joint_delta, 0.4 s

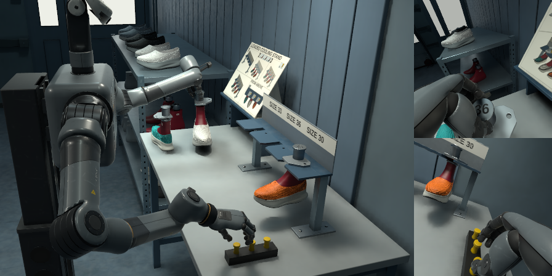R joints -6 67 -43 124 -21 -41 102, 476 -215 88, 31 23 -92, 95 -17 27, 34, tips 17 22 124, 26 72 125, 6 72 124, -15 72 121. L joints 8 54 14 88 12 -87 94, 508 701 254, 37 9 -92, 18 -98 -3, 30, tips 14 -24 123, 26 -69 125, 6 -70 125, -14 -64 121. Torso joints 780. Base. Camera 189 -1221 834, 17 91 -38, 98 -18 2

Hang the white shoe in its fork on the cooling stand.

R494502504500496505504501t500500500i500500500m500500500r500500500 L477490511574524465488485t511463485i498520494m500512495r500500500 B500500500
